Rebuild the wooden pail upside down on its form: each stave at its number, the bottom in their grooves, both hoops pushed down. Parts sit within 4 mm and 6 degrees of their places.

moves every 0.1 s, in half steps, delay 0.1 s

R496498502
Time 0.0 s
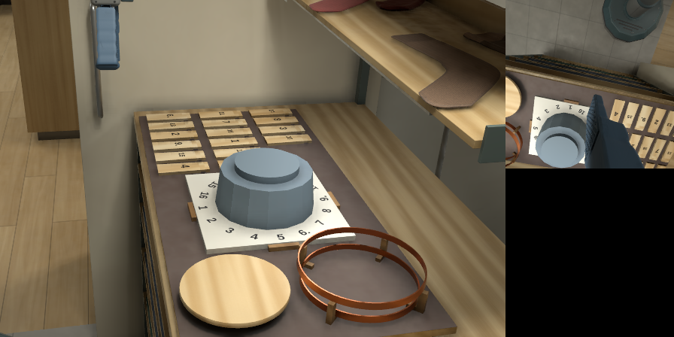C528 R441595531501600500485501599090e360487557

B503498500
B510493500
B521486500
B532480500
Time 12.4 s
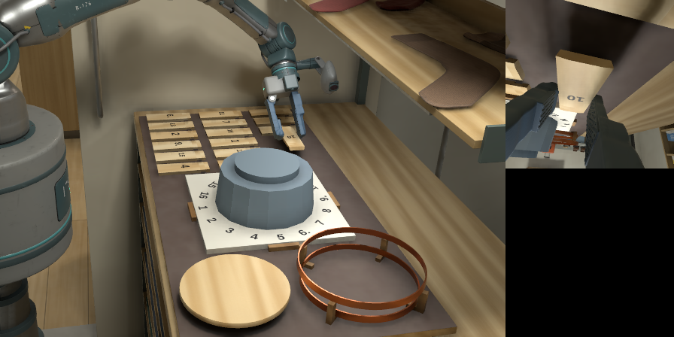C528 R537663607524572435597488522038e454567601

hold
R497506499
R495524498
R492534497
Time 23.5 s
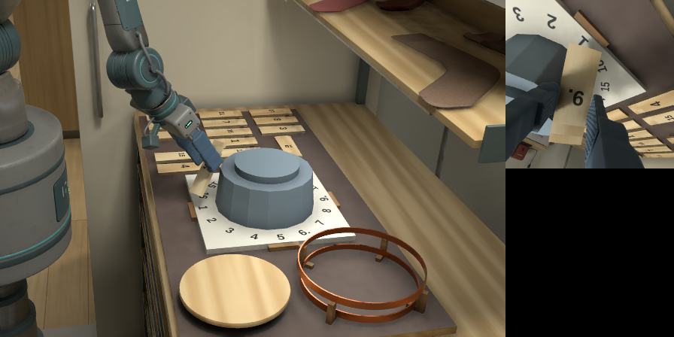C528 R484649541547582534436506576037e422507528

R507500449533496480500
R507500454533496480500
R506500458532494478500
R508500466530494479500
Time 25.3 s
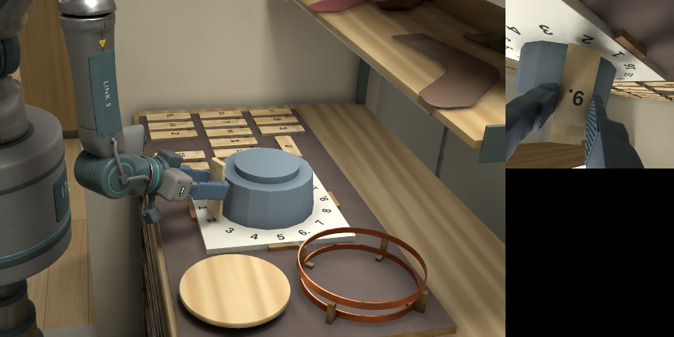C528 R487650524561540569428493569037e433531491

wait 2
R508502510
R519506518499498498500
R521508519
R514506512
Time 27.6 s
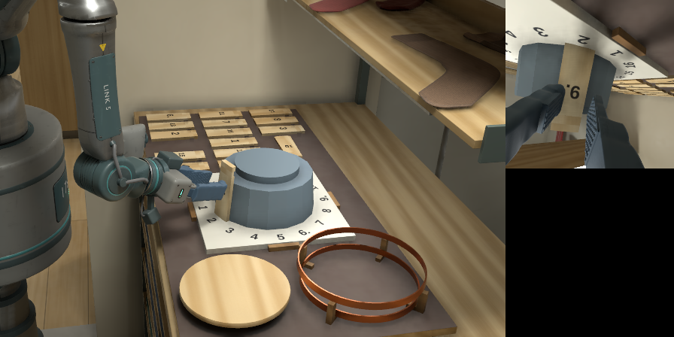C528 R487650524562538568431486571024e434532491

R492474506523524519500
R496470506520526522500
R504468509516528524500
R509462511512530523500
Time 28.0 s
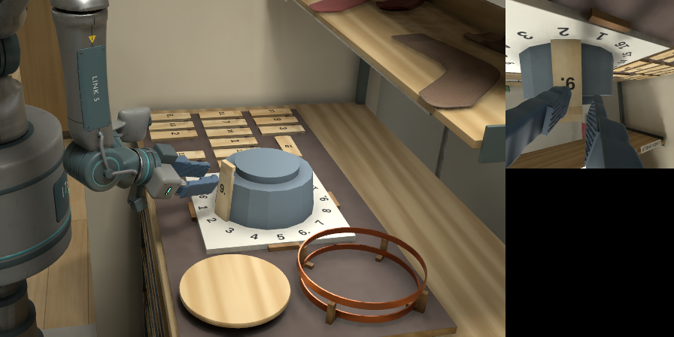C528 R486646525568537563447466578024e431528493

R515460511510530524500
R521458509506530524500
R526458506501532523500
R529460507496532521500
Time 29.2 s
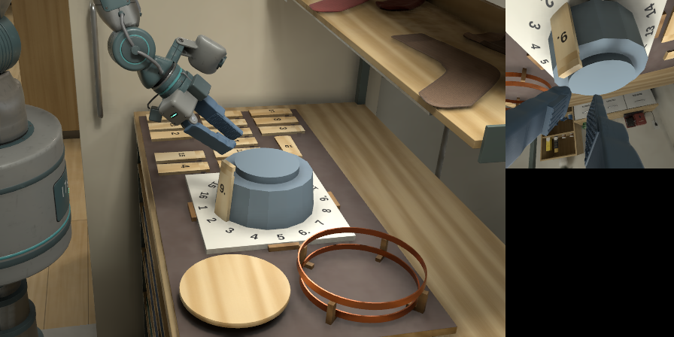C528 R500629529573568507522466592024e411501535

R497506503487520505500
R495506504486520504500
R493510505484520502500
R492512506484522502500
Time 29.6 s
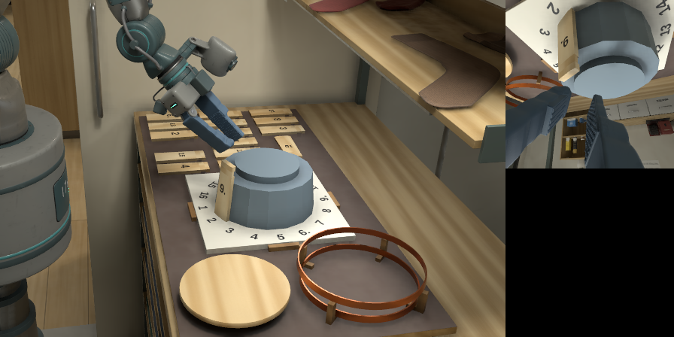C528 R500631530570571490537477590024e411500541

R491514504481524501500
R489516505479526502500
R484520504475530502500
R482520503474532500500
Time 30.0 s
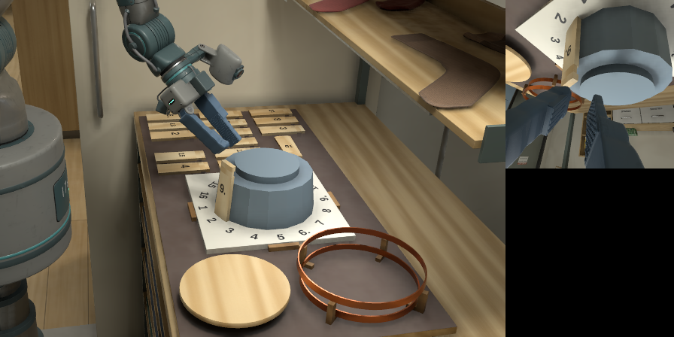C528 R499634532565570470551489585024e417503547

R481520501473532498500
R482516499472530496500
R484512498472530496500
R488508496474530496500
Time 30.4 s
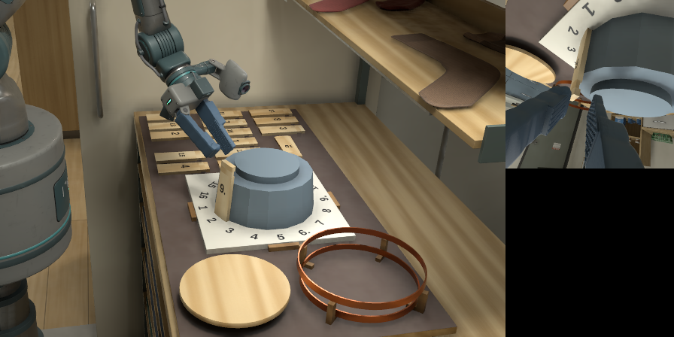C528 R496638532556562445568503573024e427509559

R491504495480524493500
R496502495485518495500
R496498495
hold
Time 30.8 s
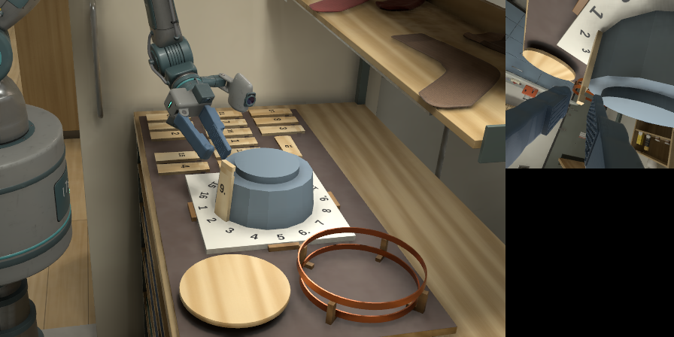C528 R494640532547551428580510559024e435517568

hold
hold
hold
hold
hold
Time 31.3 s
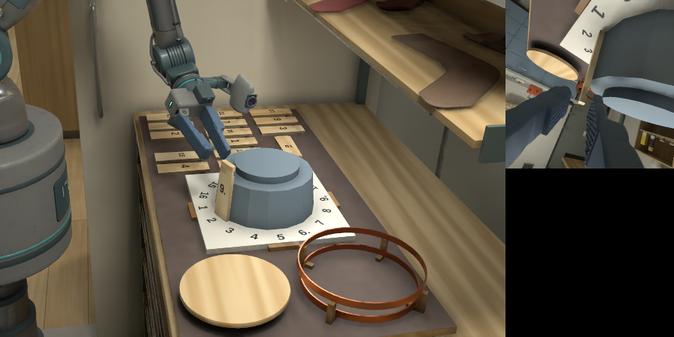C528 R494640532546550427581511558024e436518568

R498498496
hold
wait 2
R508506484499498498500
R517516469498496496500
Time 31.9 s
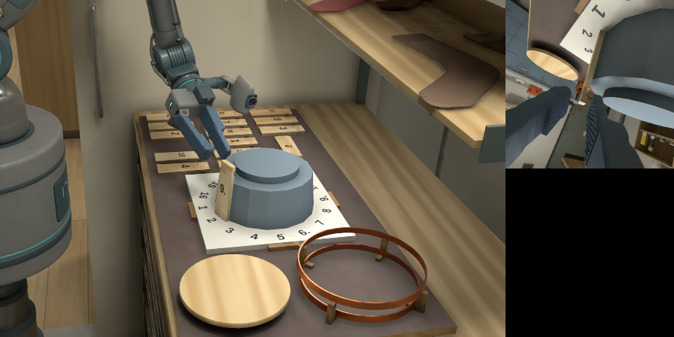C528 R494640531546550427581511558024e436518568

R519522462
R517518467
R508510477
R501502487
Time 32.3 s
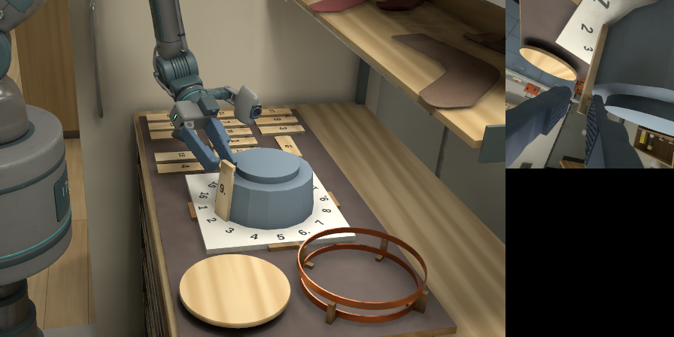C528 R498644525548549427580510559024e441521565

hold
hold
hold
R500498500500500500476
hold
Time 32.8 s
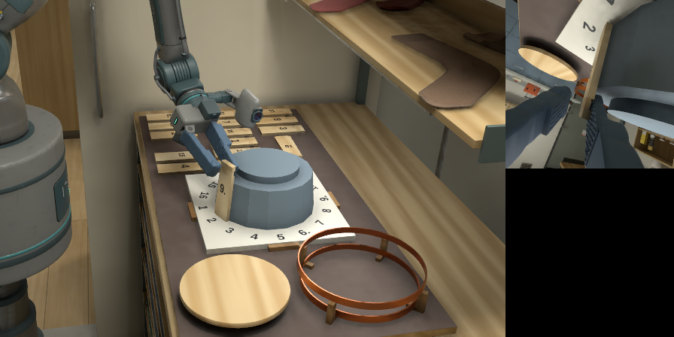C528 R498645523548549427580510559024e442522563

hold
R497498499
hold
hold
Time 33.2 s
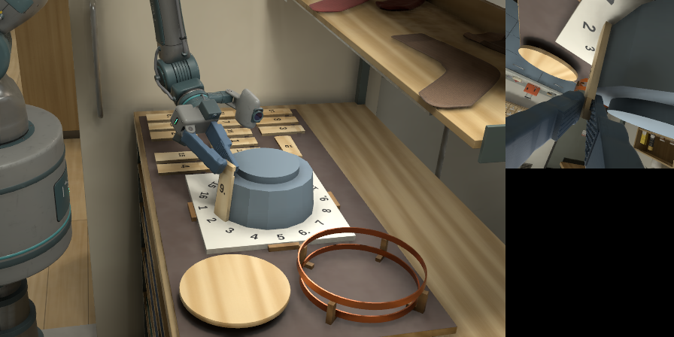C528 R498645523548549427580510559008e442522563

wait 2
R495490498
R492482497501500502500
R493478494500494511500
R497480497500486520500
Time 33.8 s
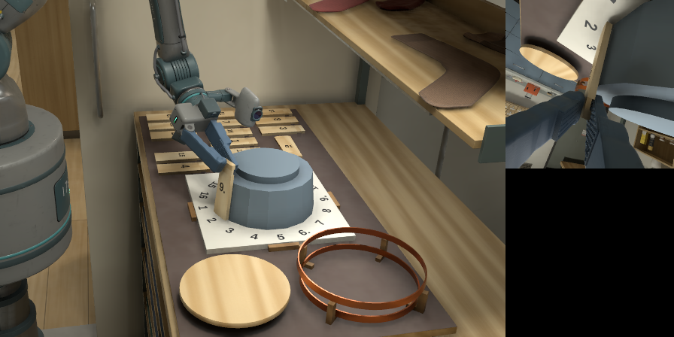C528 R498643523548549427580511559008e441520563

R503476497498480527500
R508472499499476529500
R513466499501474528500
R518464501502470525500
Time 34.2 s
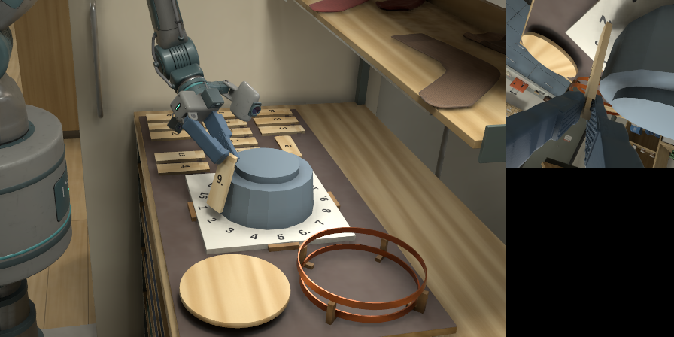C528 R498639522548556432569524568008e434514558

R522462500503468523500
R524462501502468521500
R528462499501466519500
R530462498501464517500
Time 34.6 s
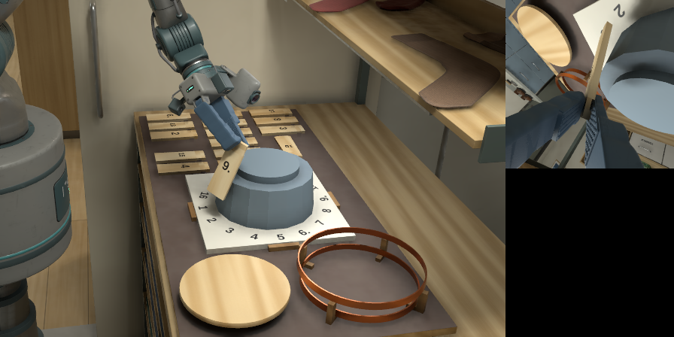C528 R503632522551565444548533581008e424506552

R530466498502464514500
R532468499504464514500
R533472501503462512500
R535474501502462510500
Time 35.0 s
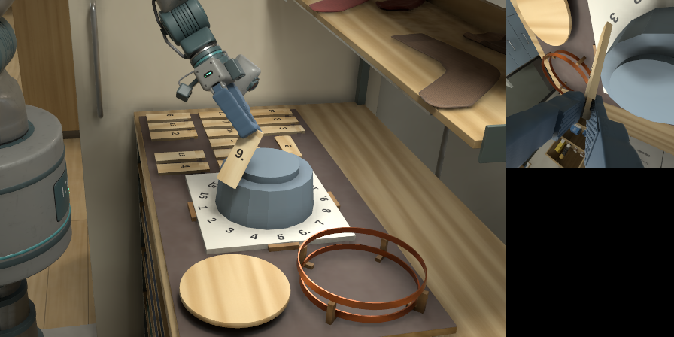C528 R509625522555572458522536591008e416502546

R533478501500462506500
R536482502500460506500
R535488505500460506500
R535492505502460504500
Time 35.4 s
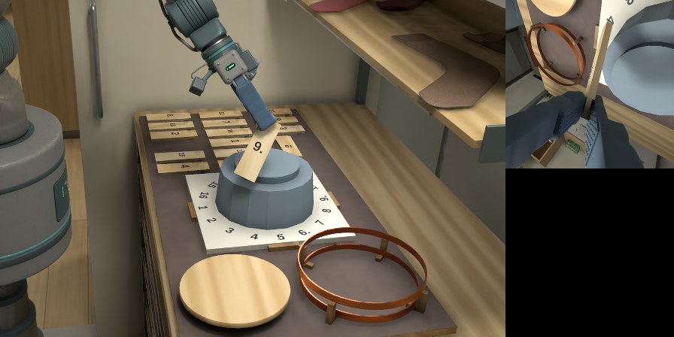C528 R517621522560576474494536593008e414501542

R535496507503462503500
R534498508505462502500
R532502510505462502500
R533504512506460500500
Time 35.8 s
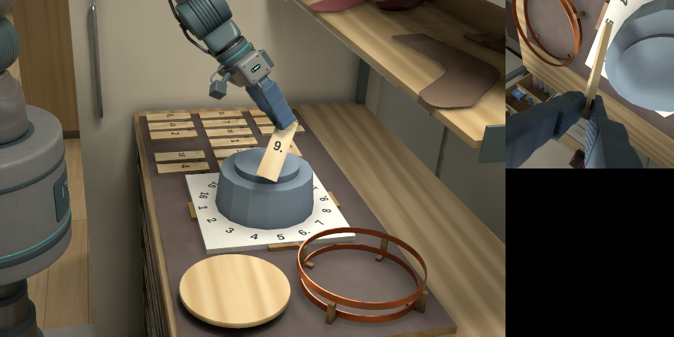C528 R524621523562578492468534588008e417503538

R531506513508460499500
R530510515510462498500
R529514518511462500500
R528516521511462500500
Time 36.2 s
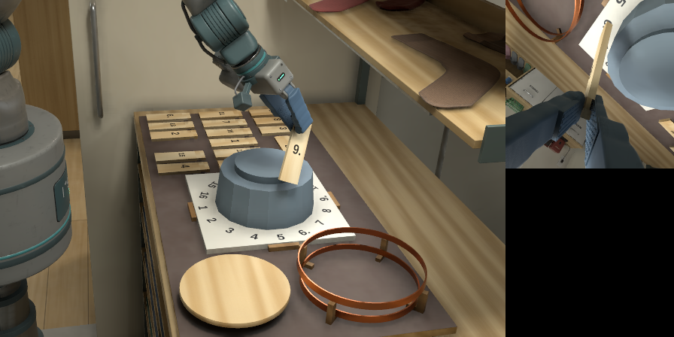C528 R531623525561578513445530578008e424507532

R526518520513462499500
R523518523514464496500
R521520524514464496500
R520520526516464498500
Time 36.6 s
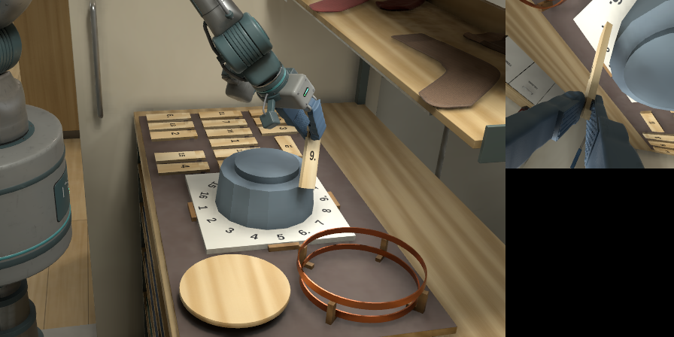C528 R537627529554576535426524563008e433514526

R518520527516464498500
R515520526516464498500
R512520528516464498500
R510520528517466499500
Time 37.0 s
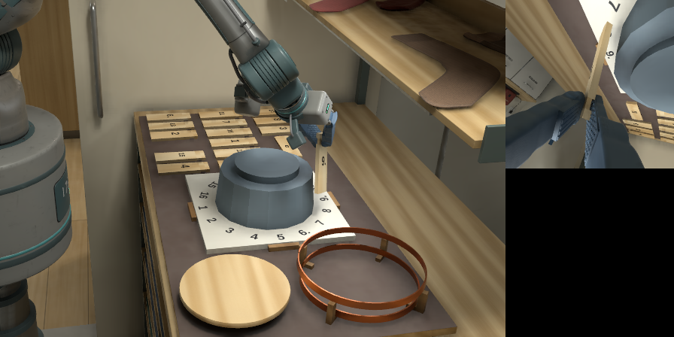C528 R541632534544571556412519544008e443524521

R508518529517466499500
R505518528517464499500
R502516525517464499500
R499516522517464499500
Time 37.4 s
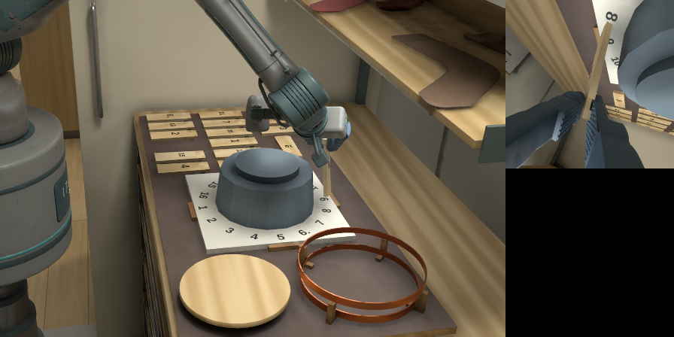C528 R543636540527563572404515523008e453537517

R496514521516464502500
R493514518514464503500
R491512515514464503500
R487510510512464504500
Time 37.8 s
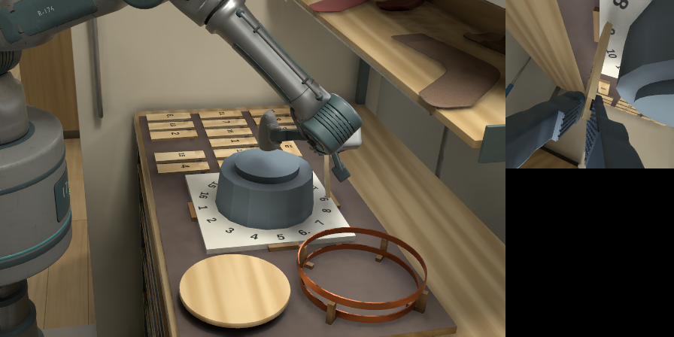C528 R543640544506555583401513499008e462552515

R487506505508470503500
R488502503505480502500
R492500501503490501500
hold
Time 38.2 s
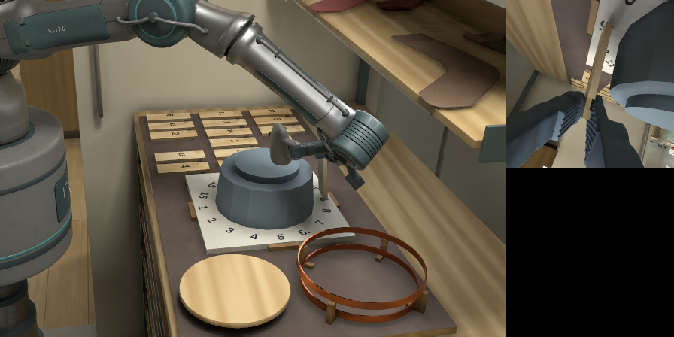C528 R541642545487550586403511479008e468566514

hold
R496496502
hold
hold
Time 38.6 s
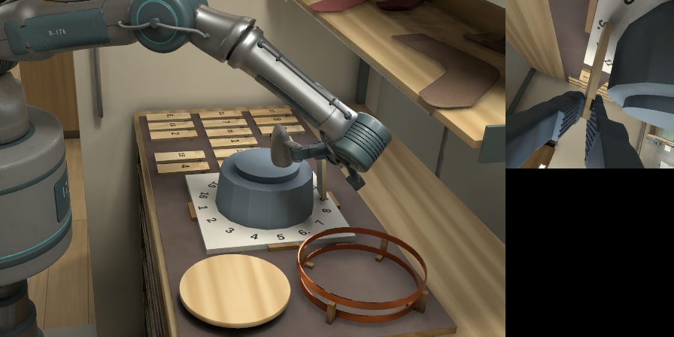C528 R541642545485549586403511477008e468568514

R485504500497500499500
R473510498496500500500
R473508498
R480506500
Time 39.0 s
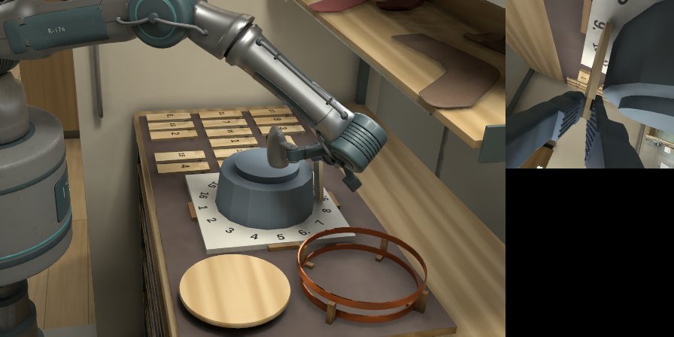C528 R538643544486550585403511477008e467565514

R489504500
R494502500500500500512
hold
hold
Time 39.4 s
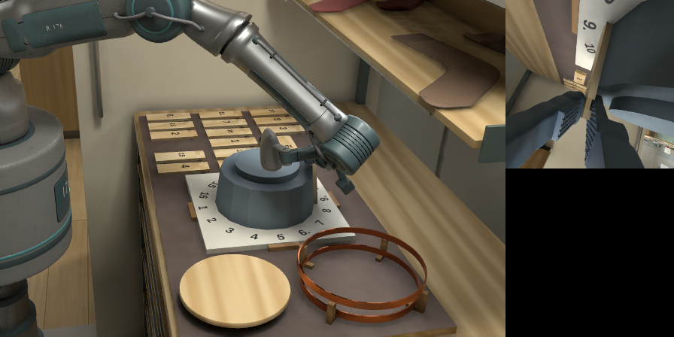C528 R536645544486551585403510477008e467564514

hold
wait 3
R496498502
R494498500
hold
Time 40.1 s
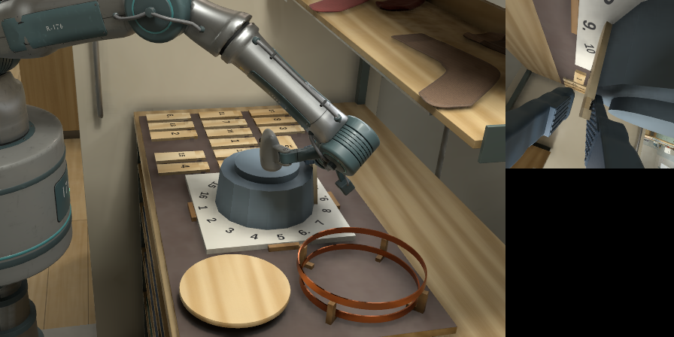C528 R536645544486551585403510477020e467564514

hold
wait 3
R497496503
R496496506
hold
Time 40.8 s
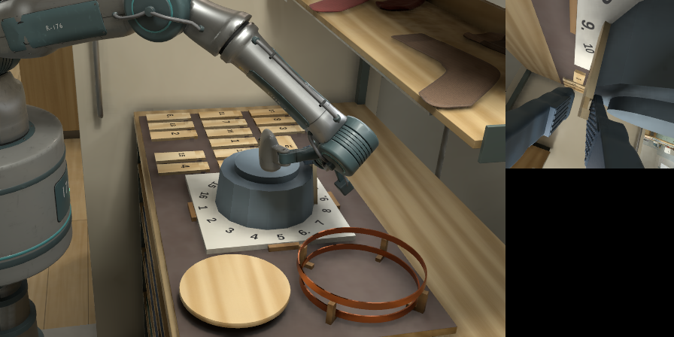C528 R536645544486551585403510477020e466563514

hold
hold
R499492492
R502484480
R505472461
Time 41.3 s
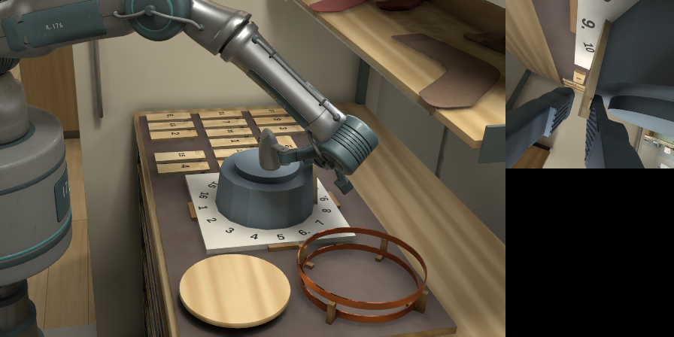C528 R536645544486551585403510477020e466563514

R502464454497500499527
R481460482491500495500
R458460524485500491500
R436466564481500491500
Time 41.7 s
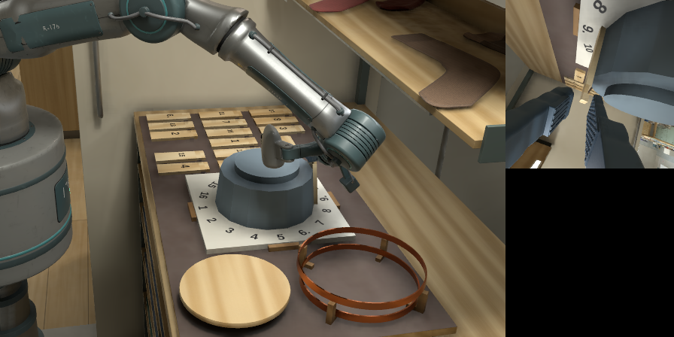C528 R536639536487553584403511477028e464560511

R428474576480500493500
R431488583481500497500
R437500587482500499500
R445514592483500501500
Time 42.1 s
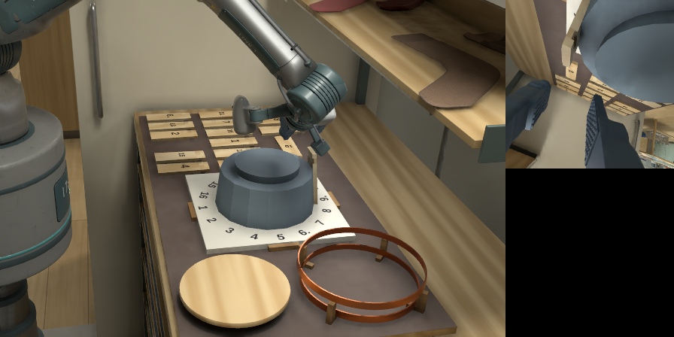C528 R523634550490564577404513477047e455537521

R453524595484500502500
R465536597483500507500
R478544598487502510500
R493550596488502512500
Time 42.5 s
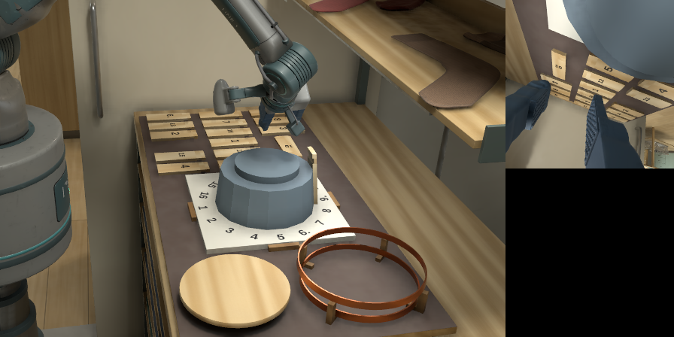C528 R514639569489572569403509476047e451529534

R504554592490502513500
R517556588492500512500
R529556585494500511500
R541556583494502511500
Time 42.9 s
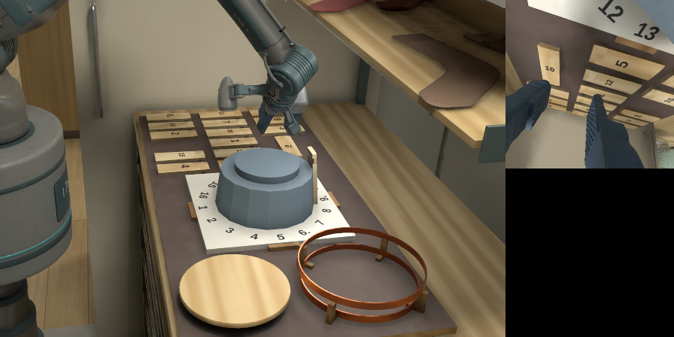C528 R515650588483575563403498476047e457535545

R545552577496502510500
R541542557497502508500
R531528537500500504500
R516512517501502502500
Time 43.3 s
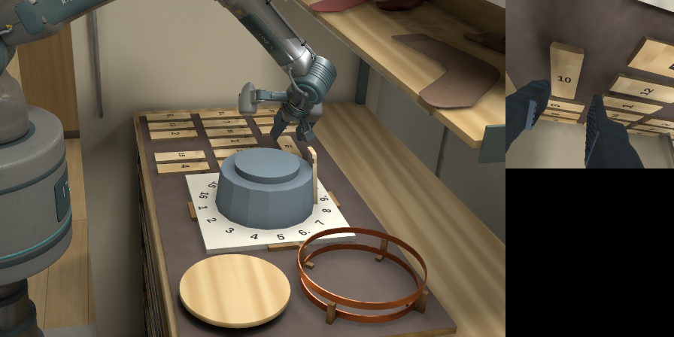C528 R524661603477576561403489477047e465550555

R504502505
hold
hold
hold
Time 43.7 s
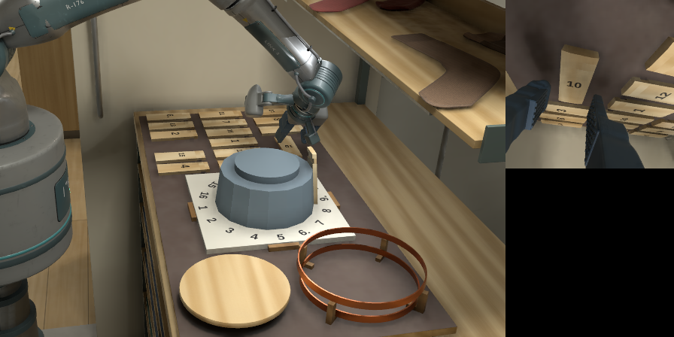C528 R526663606477576561403488478047e467554556

hold
hold
R499498498
hold
R499498498
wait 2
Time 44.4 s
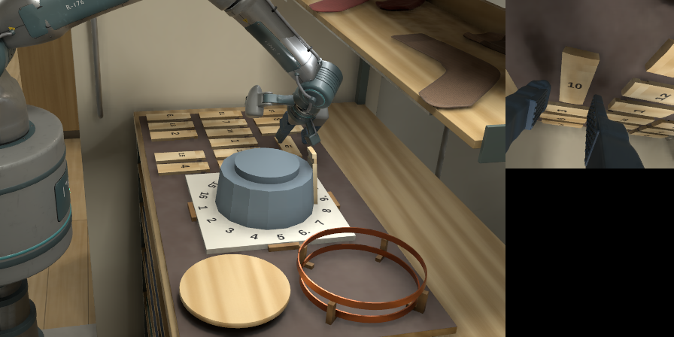C528 R526663606477576561403488478047e467554556

R498510496
R498522496499498503500
R499530498
R500524500
R500516500
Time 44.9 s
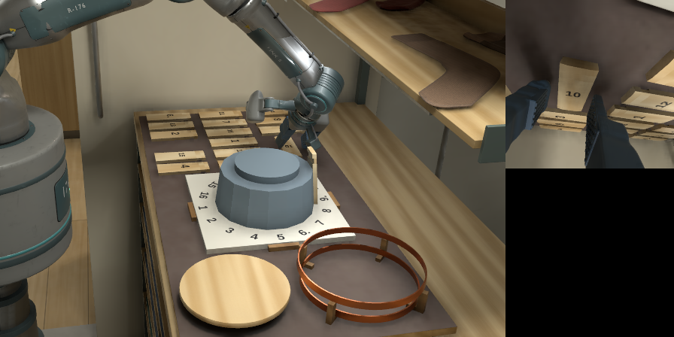C528 R526667605475576560404487477047e469558556

R500508500
R500506500
hold
R498504501500500500481
